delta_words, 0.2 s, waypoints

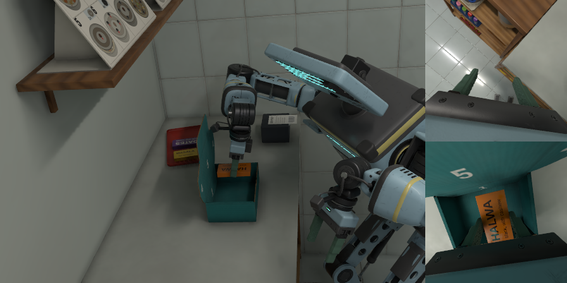R -33 925 1475, -22 98 4, 12 -1 99, 55. L 168 869 983, -39 91 -14, -35 0 94, 77. Base. Camera 1862, -6 48 87, 99 11 0

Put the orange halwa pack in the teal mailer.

R left 4 down 2 near 19 tipaway 0 close 3 L right 0 tipaway 0 B500500500
